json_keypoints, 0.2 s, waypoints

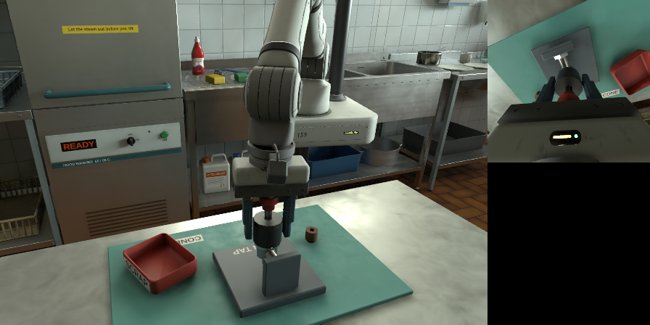R 676 -256 103, 0 0 -100, -4 -100 0, 52. Base. Camera 1156 -368 439, -90 14 -40, 15 99 1
{"arm": {"points": [676.4, -255.5, 223.4, 677.5, -220.0, 103.2, 674.8, -291.9, 103.5]}, "base": [0.0, 0.0, 0.000]}

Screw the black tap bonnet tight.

{"arm": {"points": [677.3, -256.1, 223.4, 677.7, -215.6, 103.4, 674.9, -296.4, 103.4]}}
